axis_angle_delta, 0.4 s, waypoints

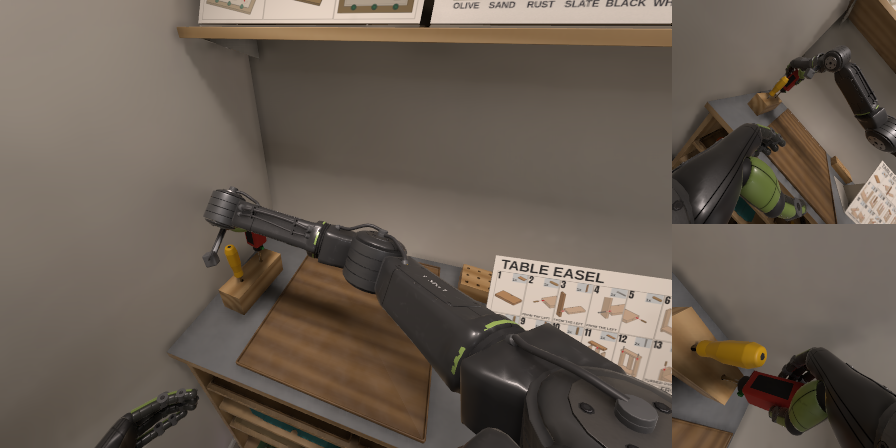R 718 -160 202, 29 -63 -72, 87 49 -7, 36, tips 15 21 124, 21 73 125, 4 71 126, -12 70 122, -28 68 109. L 344 68 153, -23 -96 -16, -97 22 11, 80, tips 15 1 124, 21 -95 125, 4 -95 125, -12 -95 122, -27 -96 106. Base. Head -32 36. Camera 99 -45 642, 68 -43 -59, -53 -85 0

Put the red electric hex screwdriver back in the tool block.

right position: 0.0 0.0 -1.1; rotation: -0.39 -0.87 0.31 0.1; gripper: 2.1; thumb: 0.1 4.1 -1.7; index: -0.1 -2.2 -0.6; middle: 0.0 -1.4 -0.4; ring: 0.0 -0.6 -0.2; little: 0.0 -0.2 0.0
left position: 0.0 0.0 0.0; gripper: 8.1; thumb: -0.1 0.1 0.0; index: 0.0 0.0 -0.1; middle: 0.0 0.0 0.0; ring: 0.0 0.0 0.0; little: 0.0 0.0 0.0
base: 0.0 0.0 0.0
